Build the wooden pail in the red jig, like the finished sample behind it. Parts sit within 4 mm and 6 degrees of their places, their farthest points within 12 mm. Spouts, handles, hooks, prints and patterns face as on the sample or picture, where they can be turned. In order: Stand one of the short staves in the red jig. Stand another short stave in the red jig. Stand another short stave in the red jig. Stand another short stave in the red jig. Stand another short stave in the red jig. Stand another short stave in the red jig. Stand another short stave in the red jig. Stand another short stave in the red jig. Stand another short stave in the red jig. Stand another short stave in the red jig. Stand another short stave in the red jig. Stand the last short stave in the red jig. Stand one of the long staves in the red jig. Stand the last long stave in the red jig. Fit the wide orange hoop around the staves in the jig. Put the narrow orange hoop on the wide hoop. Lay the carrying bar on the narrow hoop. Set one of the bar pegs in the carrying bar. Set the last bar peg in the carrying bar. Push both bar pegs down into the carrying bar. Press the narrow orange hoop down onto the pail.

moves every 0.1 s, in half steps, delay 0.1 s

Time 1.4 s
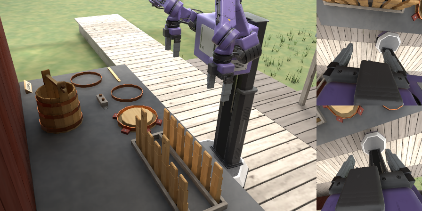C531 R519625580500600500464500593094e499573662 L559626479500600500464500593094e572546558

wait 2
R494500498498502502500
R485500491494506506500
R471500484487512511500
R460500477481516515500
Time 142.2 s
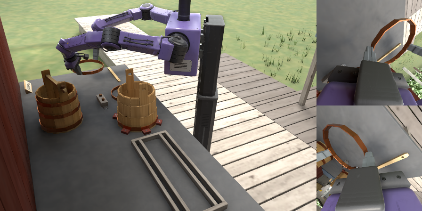C531 R401669668488589456523545586000e483605727 L388669619511589544523455586000e451596552

R554394482498510500500 L540394503502510498500
R554394482498510500500 L540396501502512498500
R554394482496510500500 L540396501502512498500
R554396480496510500500e542462523 L540396503504512498500
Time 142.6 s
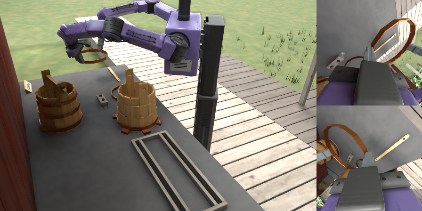C531 R412648666485589457529545584000e491597733 L395649618515589542529455585000e455584548

R558398481498510500500e542466521 L542396503504512498500
R562400481498512500500 L546400504502514498500
R570414479498512500500 L552414502502514498500e524462476
R578438476498514500500 L558436501502516498500
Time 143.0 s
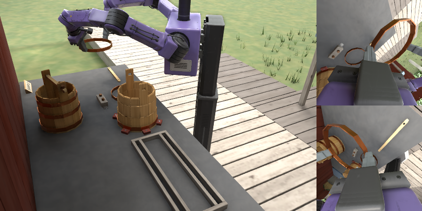C531 R422633664482589459535545582000e499590737 L402633617517589542535455582000e459576544

R574464478498514500500 L556462500502516498500
R556484480496510502500 L544484503502512498500
R533494487496506502500 L530496504502508498500
R515500491
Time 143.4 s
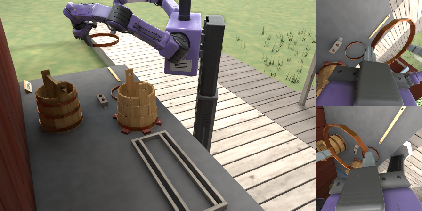C531 R433629662478589459541546579000e506589740 L409629616520589540541455579000e462572540

hold
hold
hold
hold
B500500502
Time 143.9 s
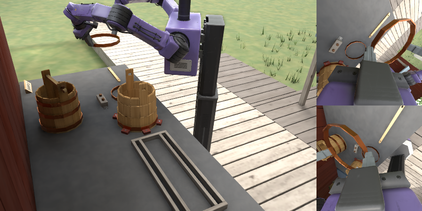C531 R433629661479589459541546579000e506589740 L410629616521589540541455579000e462572540

B498500509
B496500520
B494500531
R501496490 B493500539
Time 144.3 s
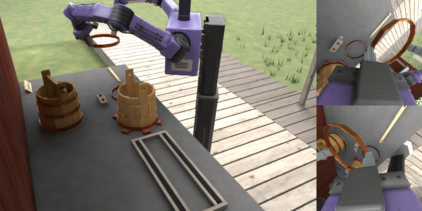C531 R432629657480589458538546580000e501589738 L410629611519589541538455581000e468572536

L506498502 B491500548
R499498492 B489499556
B487499564
B486499569
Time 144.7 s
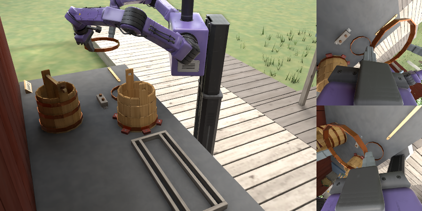C531 R431629636488589456523546586000e486589729 L418629587512589543523455586000e486572524

B486499574
R503498492 L506498506 B486499578
B485499582
B484499583
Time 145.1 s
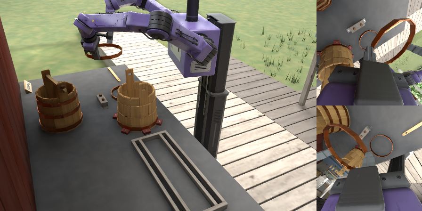C531 R435629613497589454506546589000e468588712 L432629562503589545506455589000e514572512

B484499583
B485499580
B486499578
B486499574
